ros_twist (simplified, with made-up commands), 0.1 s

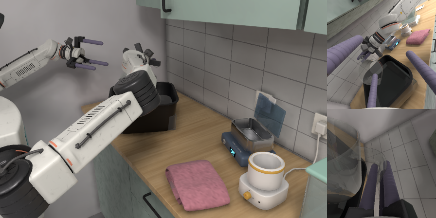R 794 330 319, 76 62 -21, -8 41 91, 17. L 554 369 358, 58 -80 -11, -77 -51 -39, 116. Camera 37 -822 693, 53 74 -42, 81 -59 -3

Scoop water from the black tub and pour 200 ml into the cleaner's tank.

right_twist: {linear: {x: -0.002, y: 0.006, z: -0.032}, angular: {x: -0.09, y: -0.12, z: 0.00}}
right_gripper: {position: 0.007}
left_twist: {linear: {x: 0.000, y: 0.000, z: 0.000}, angular: {x: 0.00, y: 0.00, z: 0.00}}
left_gripper: {position: 0.116}
